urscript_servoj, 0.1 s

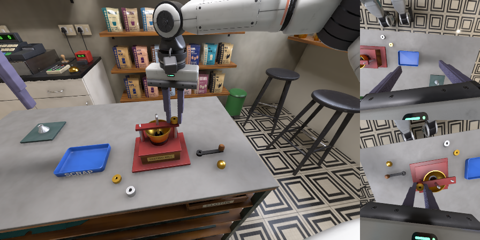R joints 125 26 -116 86 121 -84 81, 490 -136 155, 0 0 -100, 48 88 0, 25. L joints 130 32 -115 63 -60 103 -152, 530 270 264, 0 0 -100, 0 100 0, 128. Torso joints 313. Base. Camera 151 -30 433, 73 -27 -63, -35 -94 0
servoj([2.1760, 0.4535, -2.0179, 1.5092, 2.1175, -1.4719, 1.4085]) # right
rq_move(206) # right
servoj([2.2615, 0.5590, -1.9988, 1.1077, -1.0441, 1.8029, -2.6556]) # left
rq_move(0) # left
set_torso([0.313])
set_base([0.000, 0.000, 0.0000])

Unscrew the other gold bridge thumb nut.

servoj([2.1234, 0.4746, -1.9401, 1.5113, 2.0609, -1.5149, 0.9282]) # right
rq_move(255) # right
servoj([2.2609, 0.5622, -1.9994, 1.1147, -1.0448, 1.7989, -2.6530]) # left
set_torso([0.315])
set_base([0.000, 0.000, 0.0001])
